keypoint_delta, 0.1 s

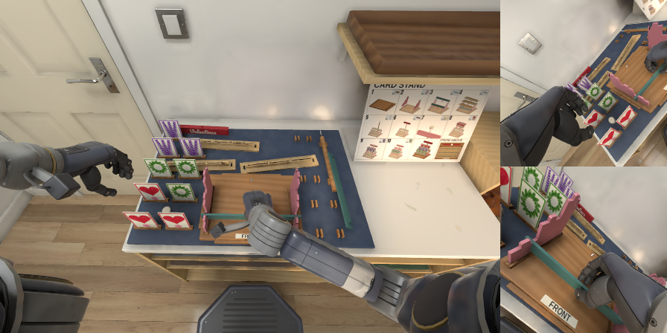R 2 607 254, -2 100 4, -14 -4 99, 15, tips 15 32 125, 21 62 126, 4 62 125, -13 61 121, -28 64 109. L -288 402 243, 0 100 0, -32 0 -95, 30, tips 15 -24 124, 21 -69 125, 4 -69 125, -12 -70 122, -28 -72 109. Base. Head 0 54. Camera 682, 0 81 58, 100 0 0

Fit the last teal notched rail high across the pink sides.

R500479500498501493498501507t500496500i500504500m500503500r500504500l500504500 L500500500501500504498500496t500500500i500501500m500500500r500500500l500500500 B500500500
